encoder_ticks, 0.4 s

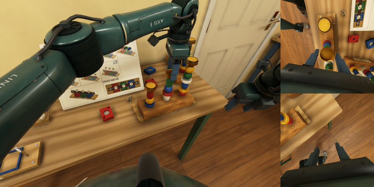R joints 97 75 -99 121 -100 78 47, 425 -322 142, 25 0 -97, 1 -100 0, 53. L joints 97 -13 -88 41 -85 95 150, 535 -94 208, 0 -1 -100, 100 9 0, 54. Torso joints 421. Base. Camera 111 4 502, 71 4 -70, 5 -100 0
3155,2899,927,3423,912,2934,2582,53,3155,1898,1051,2511,1076,3131,3749,54,421,0,0,2048

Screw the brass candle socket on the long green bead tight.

3154,2899,927,3422,912,2934,2581,53,3155,1897,1051,2509,1076,3132,3747,40,421,0,0,2048
